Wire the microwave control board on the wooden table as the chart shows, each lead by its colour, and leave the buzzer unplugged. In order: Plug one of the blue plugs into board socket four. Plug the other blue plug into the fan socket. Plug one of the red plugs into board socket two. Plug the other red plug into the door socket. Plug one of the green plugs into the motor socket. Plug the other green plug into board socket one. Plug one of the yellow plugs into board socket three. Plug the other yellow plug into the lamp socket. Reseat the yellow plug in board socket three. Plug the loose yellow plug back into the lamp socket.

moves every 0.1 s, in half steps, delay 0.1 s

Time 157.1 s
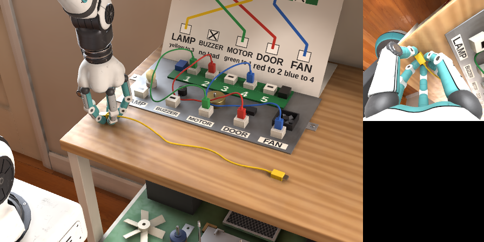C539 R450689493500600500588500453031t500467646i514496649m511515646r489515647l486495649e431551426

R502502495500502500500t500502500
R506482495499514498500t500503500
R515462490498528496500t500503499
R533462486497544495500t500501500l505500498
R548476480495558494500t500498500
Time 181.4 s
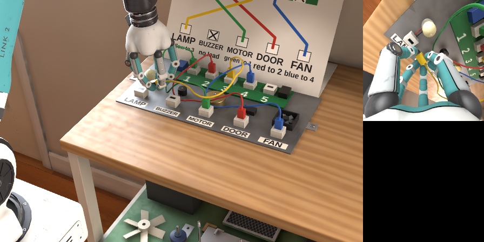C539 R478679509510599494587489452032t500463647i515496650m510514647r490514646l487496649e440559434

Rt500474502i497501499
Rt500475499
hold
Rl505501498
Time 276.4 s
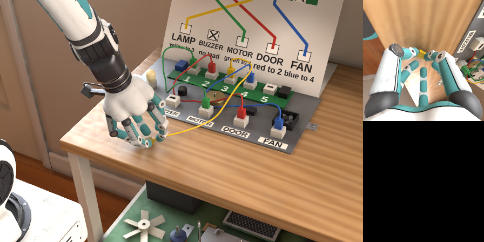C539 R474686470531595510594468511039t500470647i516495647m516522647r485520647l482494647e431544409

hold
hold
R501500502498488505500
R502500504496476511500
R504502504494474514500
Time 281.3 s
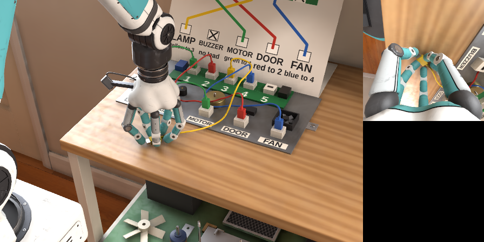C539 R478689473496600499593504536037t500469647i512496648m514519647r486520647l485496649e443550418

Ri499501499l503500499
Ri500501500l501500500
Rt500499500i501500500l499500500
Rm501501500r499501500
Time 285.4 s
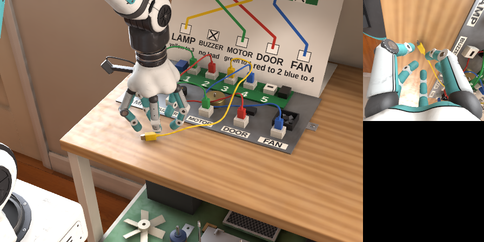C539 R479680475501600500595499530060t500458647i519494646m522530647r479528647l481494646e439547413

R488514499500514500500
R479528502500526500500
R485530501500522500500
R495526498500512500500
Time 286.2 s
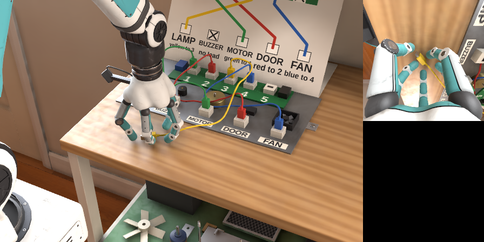C539 R476689475500600500599500515060t500458647i522493647m522530647r479528647l481494646e441550418

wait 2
Ri496501500l504501500
hold
Ri496501500l504501500
Ri496501500l504501500
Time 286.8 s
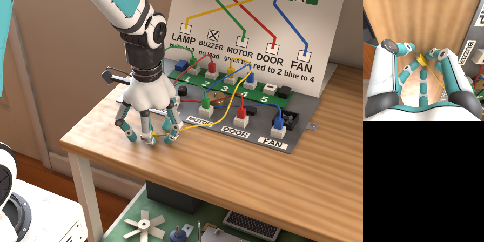C539 R476689475500600500599500515060t500458647i519494647m522530647r479528647l483495647e441550418

Ri496501500l504501500
Ri496501500l504501500
Ri496501500l504501500
Ri496501500l504501500
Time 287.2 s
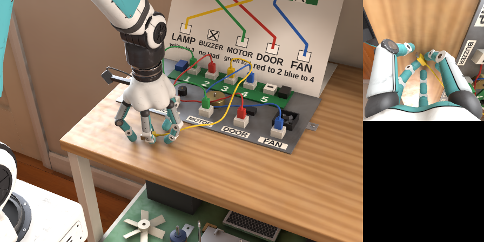C539 R476689475500600500599500515060t500458647i515495647m522530647r479528647l487496647e441550418

Ri496501500l504502499
Ri496502500l505502499
Rl505502498
Ri495502499l506502498
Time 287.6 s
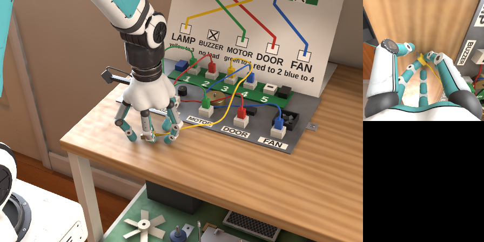C539 R476689475500600500599500515060t500458647i513496648m522530647r479528647l489497648e441550418

R501498497i495502498l512503494
R501486497500494500500l514503492
R501470497500490500500l515502492
R501456497500488500500i493501497l514500492
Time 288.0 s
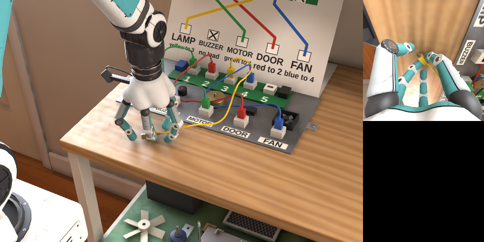C539 R476687475500600500598500518060t500458647i515497650m522530647r479528647l493499646e440548416

R499450498500488500500l513499492
R497444499500486500500l511497494
R496440502500484500500
R495436503500484500500
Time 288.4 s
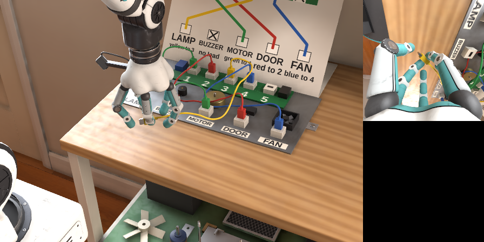C539 R476677475500600500597500526060t500458647i517497651m522530647r479528647l495498645e436546411

R492434502500486500500
R484432504500486500500
R473434505500484500500
R462444506500484500500
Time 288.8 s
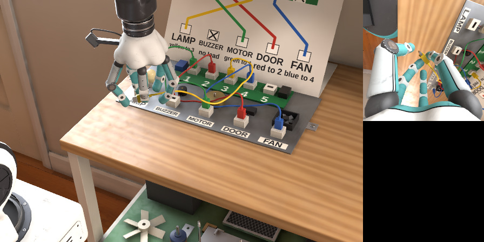C539 R474663476500600500593500537060t500458647i518497651m522530647r479528647l496497645e431543403

R456458506500486500500
R452476507500488500500
R452490507498490501500
R451496505499492503500
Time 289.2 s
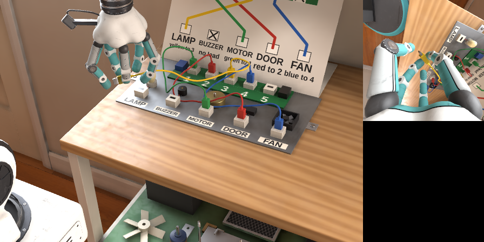C539 R464654478501600500588499547060t500458647i518497651m522530647r479528647l496496645e426541397

R450498503501496502500
R453498504
R459498503
R478498500
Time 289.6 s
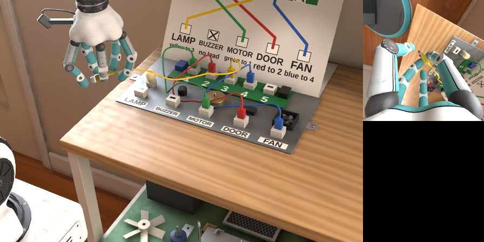C539 R452653479501600500586499551060t500458647i518497651m522530647r479528647l496496645e423540395

hold
hold
hold
hold
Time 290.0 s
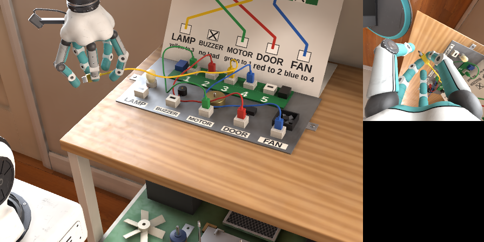C539 R450653479500600500586500550060t500458647i518497651m522530647r479528647l496496645e423540395

R489510496500498500500
R479524495500496500500
R478544493
R483560493
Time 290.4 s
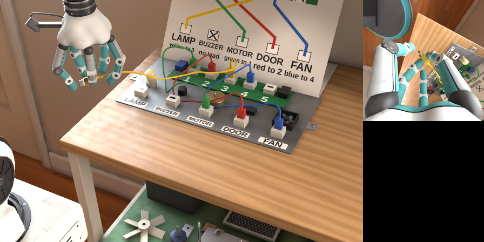C539 R448656479500600500586500552060t500458647i518497651m522530647r479528647l496496645e423540396

R488572495
R494576496
R498572496
R500562496
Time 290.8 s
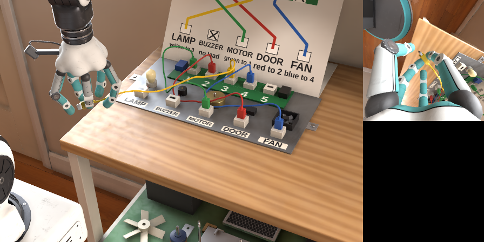C539 R445671479500600499585500552060t500458647i518497651m522530647r479528647l496496645e425542404

R501536497
hold
R501498497
hold
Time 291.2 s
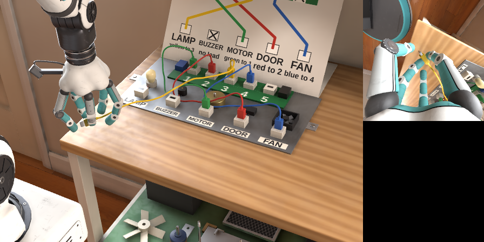C539 R445680478500600500585500552060t500458647i518497651m522530647r479528647l496496645e426544410

R502502499
R504518498
R504532500
R504532500
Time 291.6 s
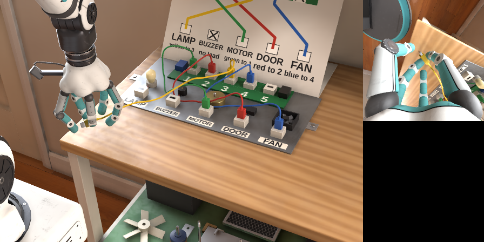C539 R445683478500600500585500552060t500458647i518497651m522530647r479528647l496496645e427545414

R502524499
R501514497
R501508497
hold
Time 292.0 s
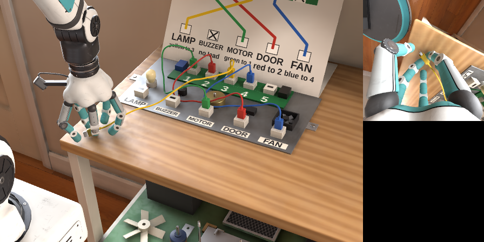C539 R445688479500600500585500552060t500458647i518497651m522530647r479528647l496496645e428546417

Rl498502500
Rl496504500
Rl496505500
Rl500504498
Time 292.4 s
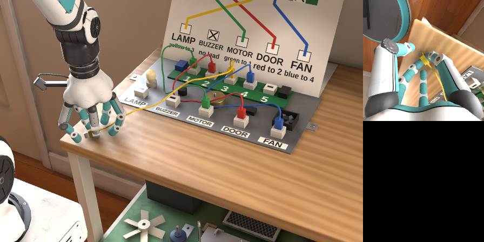C539 R445688479500600500585500552060t500458647i515497650m522530647r479528647l492498647e428547417

Ri495501498l505501496
Ri507498501l493498501
Rl494497501
Rl494497501
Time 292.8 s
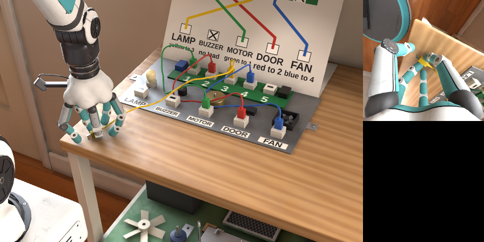C539 R445689479500600500585500552060t500458647i513498649m522530647r479528647l489501646e428547417

Ri506497500l494496500
Ri506497500l494495500
Ri506497500l496496500
Ri506497500
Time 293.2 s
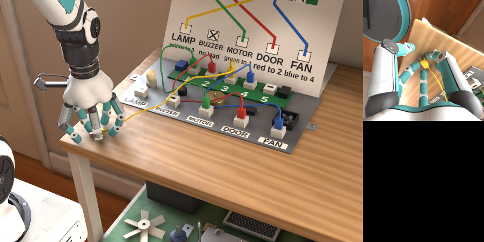C539 R445689479500600500585500552060t500458647i520495649m522530647r479528647l481497647e428547417

Ri504498499l499498500
hold
Ri500499498
hold
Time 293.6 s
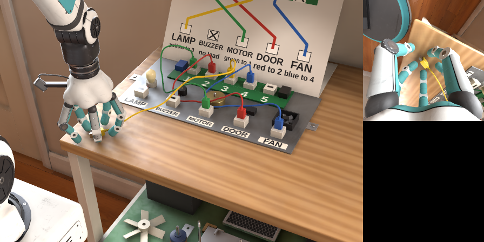C539 R445689479500600500585500552060t500458647i526492648m522530647r479528647l479494647e428547417

hold
R508494503503514496500i500500499
R515490508504528491500
R519492511505532488500
R516496510506528490500
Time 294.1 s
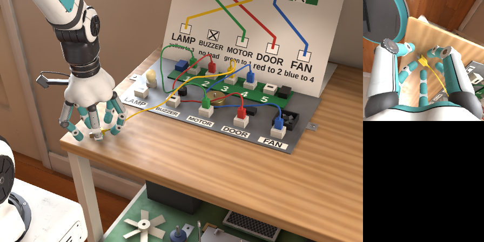C539 R447688480503600501590496543060t500457647i525492647m522530647r479528647l479493647e428546417

R507498505504518494500
R501500502
R499498503
R497496504
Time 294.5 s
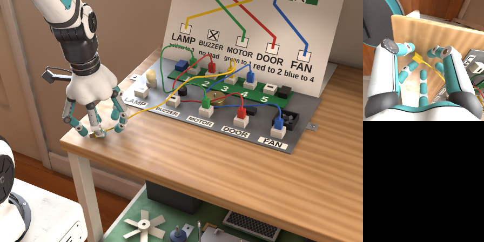C539 R449688482509600503595491529060t500457647i525492646m522530647r479528647l479493647e428547417

R496494504
R496494506
R496494506
R496494506
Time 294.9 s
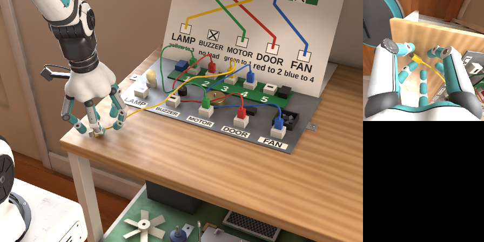C539 R448687484509600503595491529060t500457647i525492646m522530647r479528647l479493647e427547418

R495496507
R494498510
R494498510
R496500509
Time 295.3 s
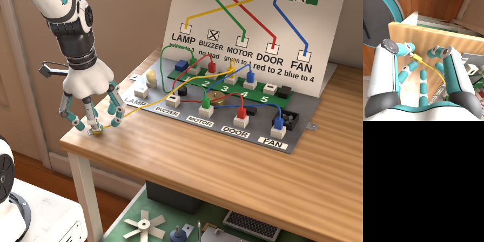C539 R447686486509600503595491529060t500457647i525492646m522530647r479528647l479493647e427547419

R496500506
R496498504
R496494502
R500492500
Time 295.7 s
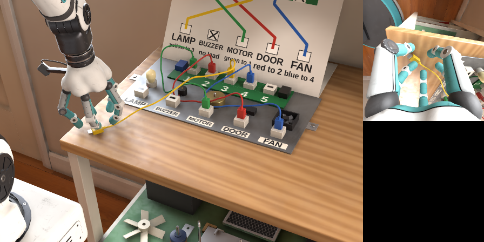C539 R446686488509600503595491529060t500457647i525492646m522530647r479528647l479493647e427548420

R502492499
hold
hold
hold
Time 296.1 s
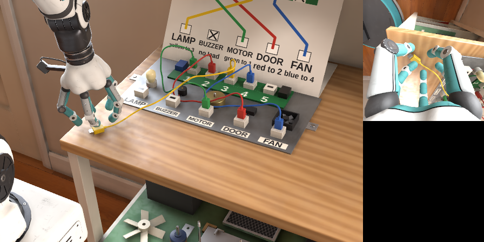C539 R445685488509600503595491529060t500457647i525492646m522530647r479528647l479493647e426547419

R504486494498492505500
R507474487496482511500
R512474480496480511500
R512480476496482509500
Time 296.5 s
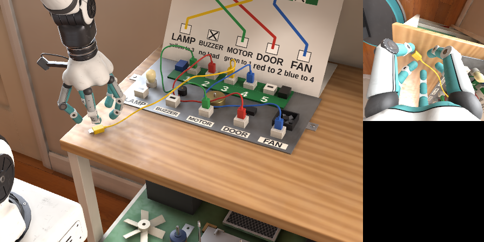C539 R446682487504600502593496538060t500457647i525492646m522530647r479528647l479493647e427547417

R507488483498488505500
hold
hold
hold
Rt500510500i494502500m495494501r505494500l506502500
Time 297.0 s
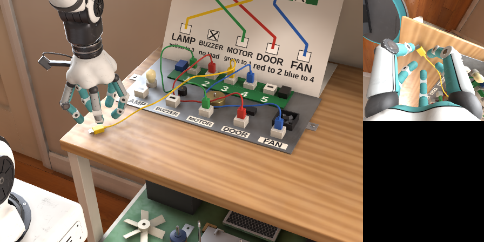C539 R448680484501600500590499544060t500457647i525492646m522530647r479528647l479493647e428546414

hold
Ri494502500m495493500r505493500
Ri494502500m495493499r503495500
Rr502497500l501500500
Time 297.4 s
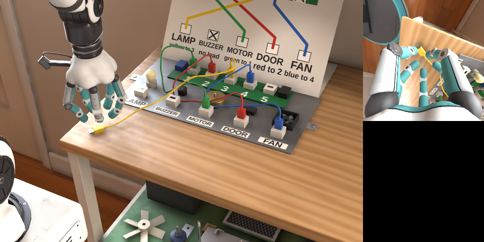C539 R448680484501600500590499544044t500467647i519494647m517524648r484522647l484495647e428546414

hold
hold
hold
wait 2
R505502497500504500500
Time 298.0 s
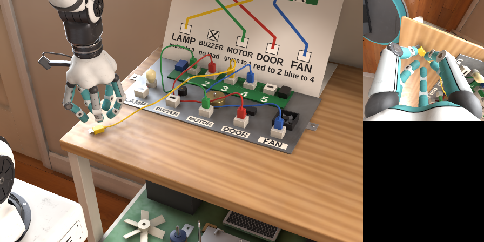C539 R448680484501600500590499544038t500467647i516495647m514519647r485520647l484495647e428546414

R507510496500506500500
R505520497500504500500
R503528496
R501526497
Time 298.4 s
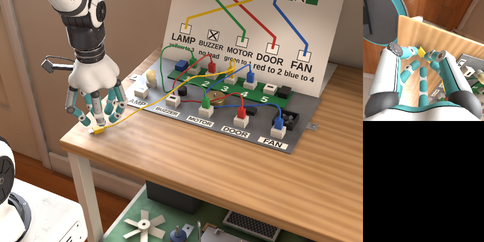C539 R448684484501600500591499541038t500467647i516495647m514519647r485520647l485495647e429546416

R501520497
R501512497
R501510497
R501508497
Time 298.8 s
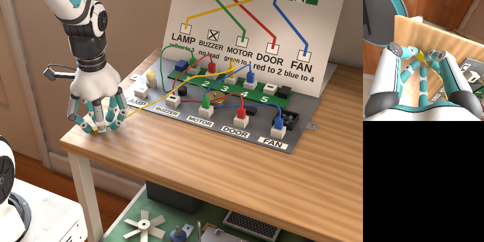C539 R448688484501600500591499541038t500467647i516495647m514519647r485520647l484495647e430548420

R501506497
R501504497t500501500
Rt500501499
Rt500501499
Rt500501499
Ri496501500m498497500r503497500l504501500
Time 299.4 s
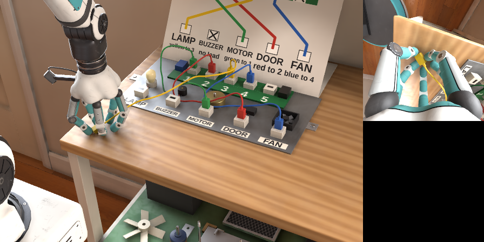C539 R448689484501600500591500541038t500468646i516495647m514519647r485519647l484495647e430549421

Rt500501501
Rm498496500r503497500
Rt500501502i496502500m498497500r503496500l504501500
Rt500500501
Rr501498500
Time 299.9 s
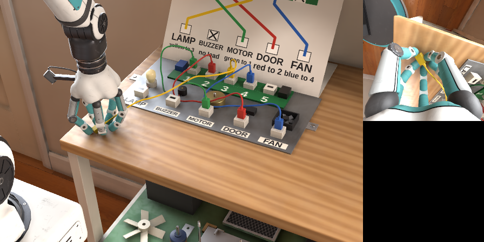C539 R448689484501600500591499541031t500469647i515495648m512516647r489516647l486496648e430548421

R501504497
hold
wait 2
R502480499500506500500t500497499l509502496
R504454500500512500500t500497498l513503494
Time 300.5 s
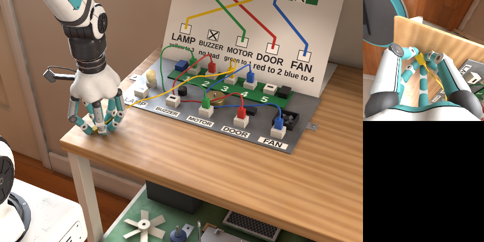C539 R448689484500600500591500541029t500469647i515496649m511515647r489514647l486496649e430548420

R513434507501522497500t500498499l514503493
R523430515502534495500l515502492
R539440528502542495500t500501501l514501492
R551456539500546496500i493501497l512499493
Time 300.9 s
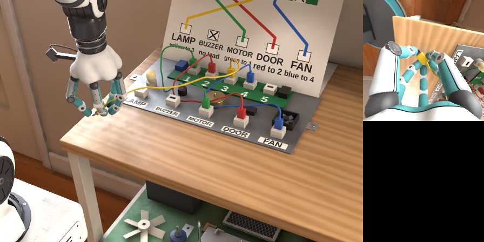C539 R452675487503600501598497521031t500466646i518497650m511515647r489514647l491498647e428545413

R562474547500548496500
R566488550499550494500
R566498550499550494500
R563504549499546494500
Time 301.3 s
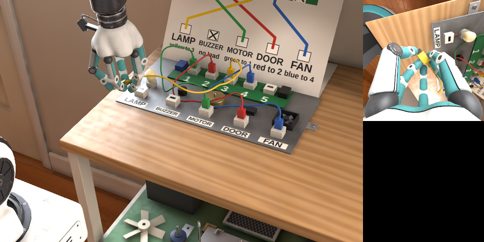C539 R464670497506600499599494488030t500467647i520497651m511515647r489514647l493496646e432548419

R558514544500540496500
R548524538502534495500
R531534522500524496500
R513536507499514498500
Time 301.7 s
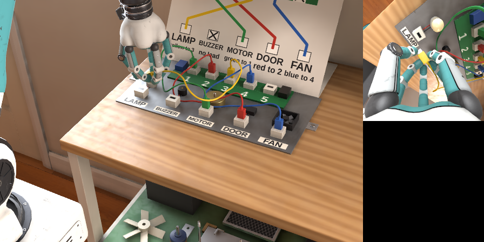C539 R476674507509600496590490458030t500467647i520497651m511515647r489514647l493496645e438556431

R503522501
hold
R501498497502500499500
hold
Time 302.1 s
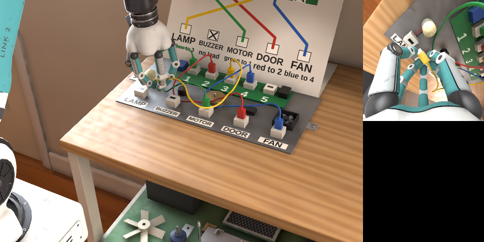C539 R478679509509599494587489452030t500467647i520497651m511515647r489514647l493496645e440559434

hold
hold
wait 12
Ri494496497l495501502
Rl492502503
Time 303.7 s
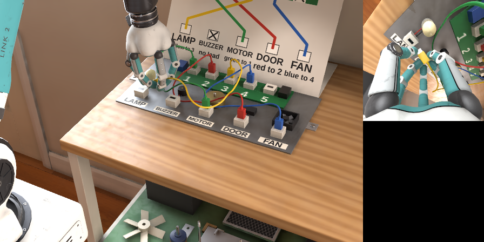C539 R478679509509599495587489452030t500467647i520497651m511515647r489514647l493496645e440559434

Rl490503504
hold
Ri497499499l501501500
Ri498499499l506499498
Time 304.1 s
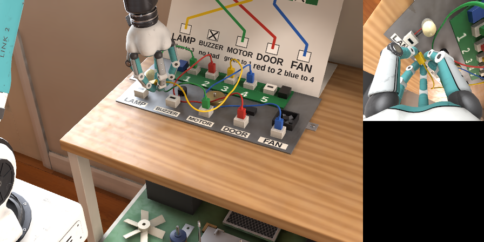C539 R478679509509599495587489452030t500467647i515493648m511515647r489514647l483499650e440559434

Rl507498497
Ri498499499l511497495
Ri496499498l513496494
Rt500501500i495498498l514495493
